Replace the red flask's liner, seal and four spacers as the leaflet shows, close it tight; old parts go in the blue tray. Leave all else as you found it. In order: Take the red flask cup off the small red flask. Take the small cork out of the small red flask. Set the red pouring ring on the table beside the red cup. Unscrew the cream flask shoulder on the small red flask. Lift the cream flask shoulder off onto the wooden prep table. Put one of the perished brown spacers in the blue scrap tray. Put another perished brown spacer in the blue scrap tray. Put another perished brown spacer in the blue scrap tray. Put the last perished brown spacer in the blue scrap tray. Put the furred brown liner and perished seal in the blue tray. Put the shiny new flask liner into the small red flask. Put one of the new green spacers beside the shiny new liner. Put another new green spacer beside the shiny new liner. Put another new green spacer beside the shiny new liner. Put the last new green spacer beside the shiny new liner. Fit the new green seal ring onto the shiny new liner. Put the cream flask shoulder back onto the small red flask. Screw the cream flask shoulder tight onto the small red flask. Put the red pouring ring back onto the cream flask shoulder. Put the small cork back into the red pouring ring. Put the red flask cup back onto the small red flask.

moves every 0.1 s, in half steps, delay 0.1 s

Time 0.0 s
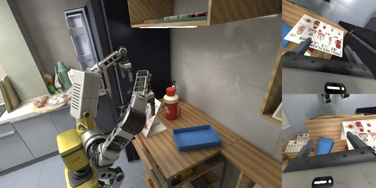C527 R496620428500600500444500583110e484582359 L462600513500600500444500583110e401579494

hold
R500496500 L500496500
R500488500e500488500 L500488500e500488500
R500474500e500472500 L500476500e498472501
R500462500e500462500 L500462500e498462501
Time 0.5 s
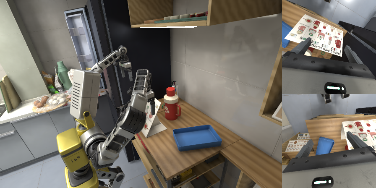C527 R496616428500600500444500583110e484579359 L462597513500600500444500583110e401576494

R500454500e501458502 L500452500e504460499
R500450500e499456502 L500448500e509456487
R500454500e499458502 L500454500e506456490
R500460500e500460500 L500460500e500460500
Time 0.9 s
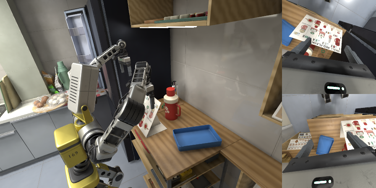C527 R496606428500600500444500583110e483570359 L462586513500600500444500583110e403567492

R500462500e500460500 L500462500e500460500
R500460500e500460500 L500460500e501460498
R500460500e500460500 L500458500e501458498
R500460500e500460500 L500460500e500460500
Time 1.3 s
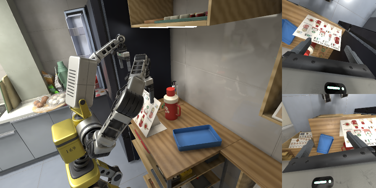C527 R496597428500600500444500583110e483561359 L462577513500600500444500583110e403558492

R500462500e500460500 L500462500e499460502
R500460500e500460500 L500460500e500460500
R500460500e500460500 L500460500e500460500
R500460500e500460500 L500460500e501460502
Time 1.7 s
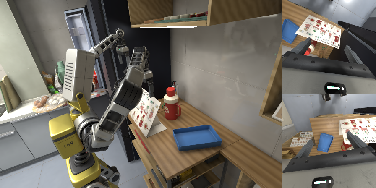C527 R496588428500600500444500583110e483552359 L462568513500600500444500583110e403549492

R500462500e502460499 L500462500e499460502
R500466500e501462498 L500466500e495464512
R500476500e503466497 L500476500e489466513
Re501480498 L501490502e493480506
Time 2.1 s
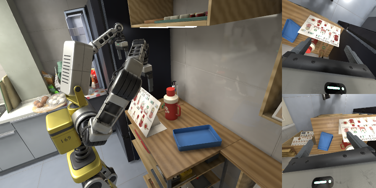C527 R496581428500600500444500583110e484544359 L462561513500600500444500583110e401541494

hold
hold
R500496500
hold
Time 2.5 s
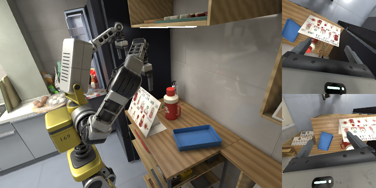C527 R496581428500600500444500583110e484543359 L462560513500600500444500583110e401540494

hold
L507504488
L516508473501500498500e497500505
L527516455502500493500e492502510
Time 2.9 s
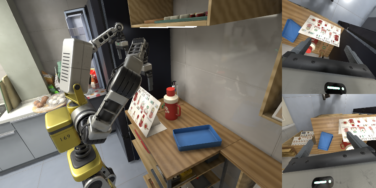C527 R496580428500600500444500583110e484543359 L463561511501600500444500583110e401540494

L536524441506502490500e491506515
L544528432509502485500
L549530429509502481500
L553528428509504481500
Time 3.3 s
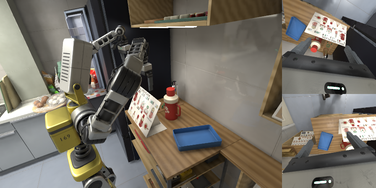C527 R496580428500600500444500583110e484543359 L474568494513599507445501584110e400540495

L556524429508504483500
L554520432505502486500e522492467
L547518434502502491500e527494462
L533514446501500496500e525498471
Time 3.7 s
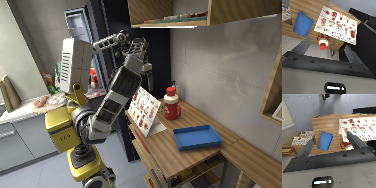C527 R496580428500600500444500583110e484543359 L484572481521597510447502585110e404538488

R500500500 L523510461
L511504480
L503502495
hold
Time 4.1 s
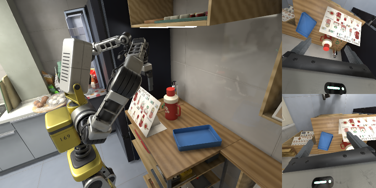C527 R496580428500600500444500583110e484543359 L487574476522597511447503585110e407538486

hold
hold
B500500506
B500500518
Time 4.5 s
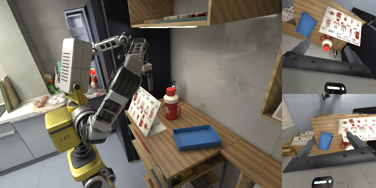C527 R496580428500600500444500583110e484543359 L487574476522597511446503584110e407538486

B500500532
B500500545
R499500502 L499500502 B500500556
B500500564
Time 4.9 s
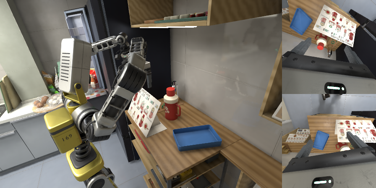C527 R491581443500600500431500573110e490543371 L475574489520597514434503575110e396538486

B500500570
L498500501 B500500572
B500500571
B500500566
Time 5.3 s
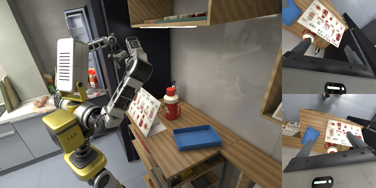C527 R482581461500600500419500558110e495543392 L457574503517597517421503561110e379538485

R500500500 B500500559
B500500549
B500500537
L502498499 B500500523
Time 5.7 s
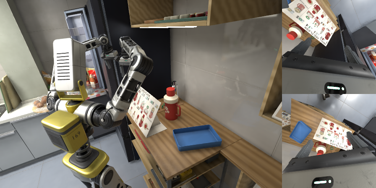C527 R473580474500600500411500545110e496543408 L442574511514597520412503548110e367538481

R501500498 B501500510
R503500497 L504500499 B510500501
L504502499 B525500499
B539500500
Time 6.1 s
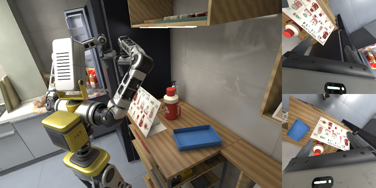C527 R474580478500600501410500544110e499543413 L442573515514597520411503546110e368538485

B546500500
B544500500
B534500500
B518500500
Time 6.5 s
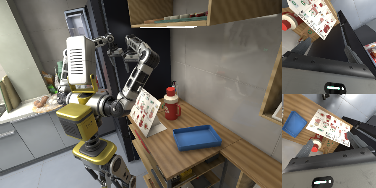C527 R483581497500600500410500544110e507543430 L452574535513597520411503546110e376538501

B505500498
B498500492
B498500484
B499500475
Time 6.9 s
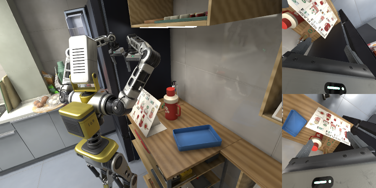C527 R484580494500600500411500546110e507543429 L453574532514597520413503548110e379538503

B500500467
L502500499 B501500460
B501500453
R502500499 L502500499500502500500 B500500447
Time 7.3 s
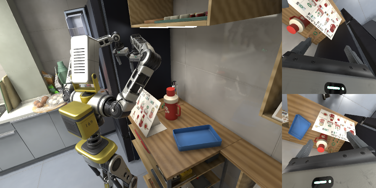C527 R492580485500600500417500556110e506543417 L466574526516597518419503559110e388538506

B500500441
B500500435
R499500498 B500500430
B500500427
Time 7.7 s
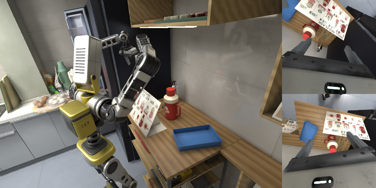C527 R501581467500600500430500571110e502543397 L484574513519597514433503574110e404538508

B500500424
B500500421
B500500420
L499500498 B500500419
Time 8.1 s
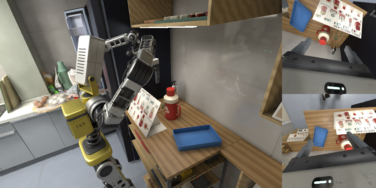C527 R507581444500600500449500586110e491543375 L502574492522597509452503588110e423538507

B500500419
B500500420
B500500422
B500500425
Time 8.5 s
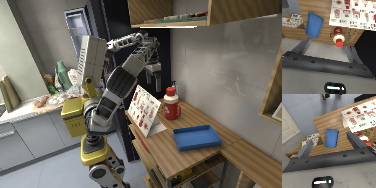C527 R508581418500600500472500596110e476543356 L514574467524597503476503597110e441538501

B500500429
B500500433
B500500437
B500500443
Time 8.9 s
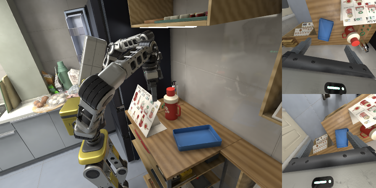C527 R503581398500600500493500600110e459543344 L520574444524597498496503600110e455538492

L501500502 B500500450
B500500456
B500500463
B500500471
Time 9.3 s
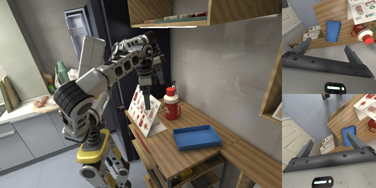C527 R498581385500600500506500600110e446543337 L521574428523597495510503599110e464538485

R501500502 B500500479
L501500502 B500500487
hold
L501500502
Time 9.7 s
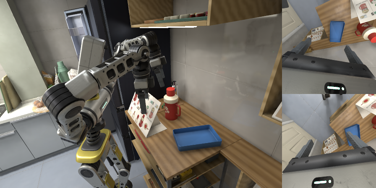C527 R496581381500600500511500599110e442543336 L521574423523597494515503599110e466538483

hold
hold
hold
L505508517500498500480
L510520537501496502500
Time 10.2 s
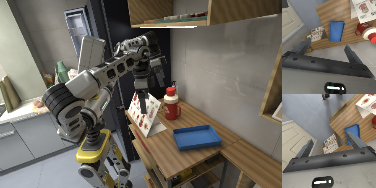C527 R496581381500600500511500599110e443543336 L521574424523597494514503599110e466539484

L515532558499492504500
L518542574497488505500e517520570
L518548582498482507500e513522573
L516550585496474509500e507522564
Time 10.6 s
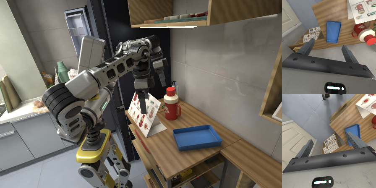C527 R496581381500600500511500599110e443543336 L524582437521598494507504600090e469542498

L516550585497468511500e513530563
L514550585498464515500e513532558
L517550587500462515500e514536554
L521548586501464512500e513540550
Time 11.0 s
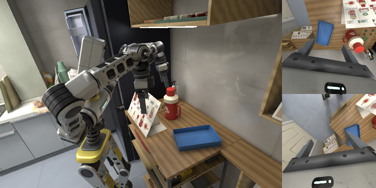C527 R496580381500600500511500599110e443543336 L528593456512599496481506598090e471549511

L523544587501468510500e507534544
L525542586501470510500e507536542
L525542586501474510500e511542541
L528542588502478508500
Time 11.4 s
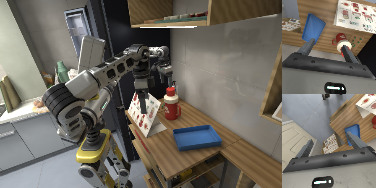C527 R496580381500600500511500599110e443543336 L533603476505600499457503590090e474558521

L528540588502480506500
L527540586501484504500e506540530
L529540587501490504500e505542528
L529540587502494501500
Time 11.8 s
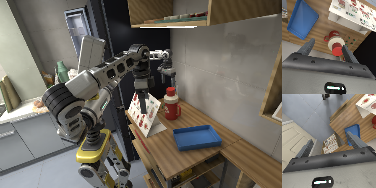C527 R496581381500600500511500599110e443543336 L539612495500600499445501584090e475566527

L528538583502498499500
L524536576
L520528559
L513518540e505522509
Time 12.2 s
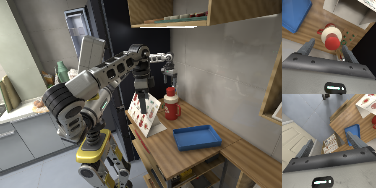C527 R496580381500600500511500599110e443543336 L545620513500600500444500583090e476572530

L508508521
hold
hold
hold
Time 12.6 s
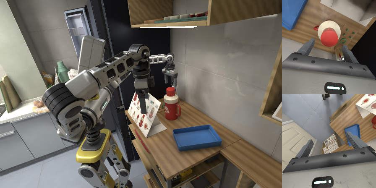C527 R496581381500600500511500599110e443543336 L546622517500600500444500583090e476574531

L498520499
L498544499
L498560501
L498564501
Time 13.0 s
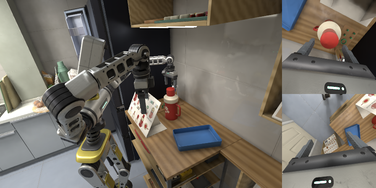C527 R496581381500600500511500599110e443543336 L546628516500600500444500583090e476577533

L498560501
L500552500
L500540500
L500526500
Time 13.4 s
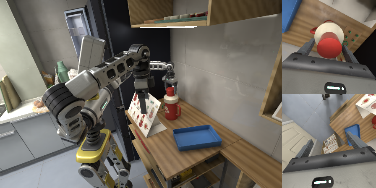C527 R496581381500600500511500599110e443543336 L546641517500600500444500583090e476582534

L500514500
L500504500
hold
L500498500500500500460
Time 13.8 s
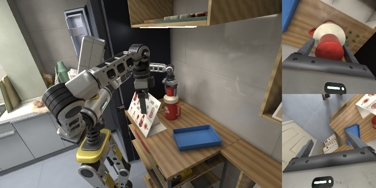C527 R496581381500600500511500599110e443543336 L546644517500600500444500583090e476582535

L500500500500500500460
L500500500500500500460
L500500500500500500490
L500500500500500500490
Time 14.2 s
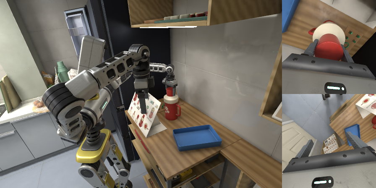C527 R496580381500600500511500599110e443543336 L546644517500600500444500583068e476582535

L499500498500500500490
hold
hold
hold
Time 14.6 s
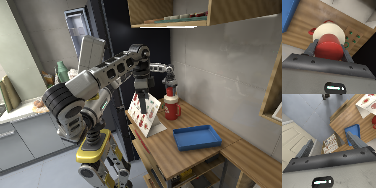C527 R496581381500600500511500599110e443543336 L546644517500600500444500583068e476582535

hold
L502486499
L502474499
L500480500
hold
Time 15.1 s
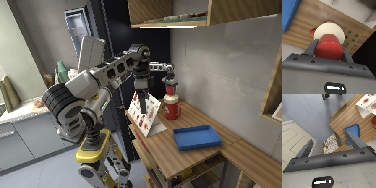C527 R496581381500600500511500599110e443543336 L546640516500600500444500583068e476581534

hold
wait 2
L500480500
L500460500
L499446498500496500500
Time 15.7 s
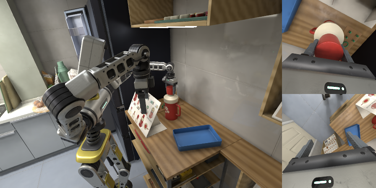C527 R496581381500600500511500599110e443543336 L546637517500600500444500583068e476580534

L500444492500486500500
L500458467500458500500
L498478438500430500500
L496498414500418500500
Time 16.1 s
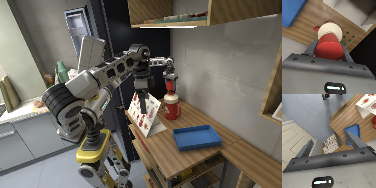C527 R496580381500600500511500599110e443543336 L546627512500600500426500568068e477576531

L493512403500418500500e517480469
L490524399498420501500e520482466
L488530400498422501500e521486463
L486536402500426500500
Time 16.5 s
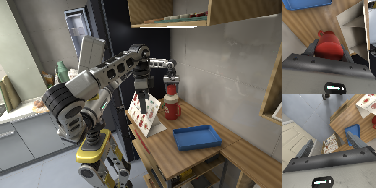C527 R496580381500600500511500599110e443543336 L544630490500600500401500513068e481572523

L484538403499430498500
L483542405498432499500
L482544408498432501500e528512459
L480548410500434500500
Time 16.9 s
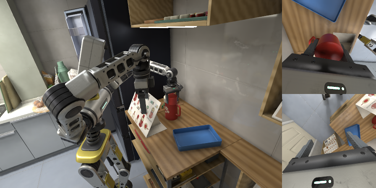C527 R496580381500600500511500599110e443543336 L540639469500600500408500461068e487572514

L478550411500436500500
L477552413499436498500
L475556415498438499500
L472560418498440501500
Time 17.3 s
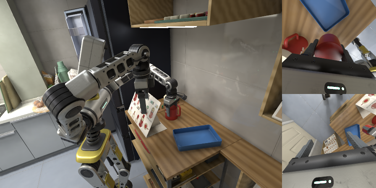C527 R496581381500600500511500599110e443543336 L535651449500600500438501422068e493574501

L470562419500442500500
L469562423500442500500
L468564426500444500500e517534440
L466568428498446501500
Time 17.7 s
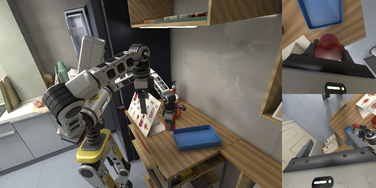C527 R496581381500600500511500599110e443543336 L529665432500600500477500403068e497579486

L467570430498448499500
L464572435499452498500e506542438
L463574439500456500500e505554441
L466576449500472500500e501554448
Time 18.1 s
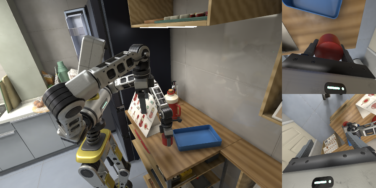C527 R496581381500600500511500599110e443543336 L520683415500600500519500402068e499589472

L471574460500488500500e497552459
L482562478e500552475
L494548493e503546495
L500534500e500532500
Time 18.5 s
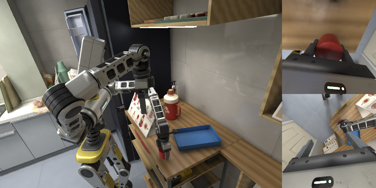C527 R496580381500600500511500599110e443543336 L515696410499600500524501403068e499601466

L501524502e500522500
L502512499
L500504500
hold
